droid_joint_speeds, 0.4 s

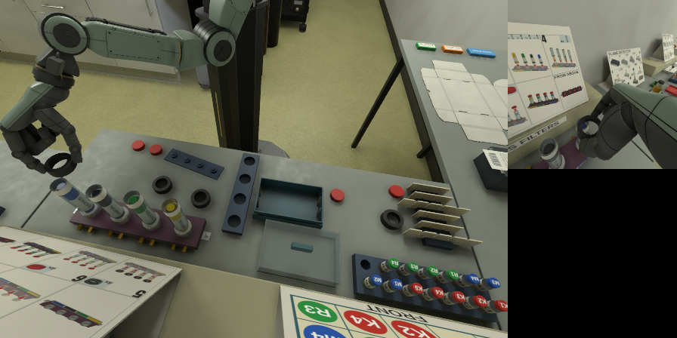R joints 100 30 86 15 -72 24, 51 -711 206, 46 -19 -87, -40 -92 -1, 31, tips 19 21 149, 19 89 150, 8 54 76, -13 51 67. Torso joints 755. Base. Camera 572 -648 622, -38 43 -82, 73 68 2

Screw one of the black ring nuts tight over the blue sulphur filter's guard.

[-0.08, 0.14, -0.29, -0.04, 0.16, 0.03, 0.86, 0.000, 0.000, 0.000, 0.000, 0.000, 0.000, 0.000, 0.000, 0.000, 0.000, 0.000, 0.000, 0.000, 0.000, 0.000, 0.000]
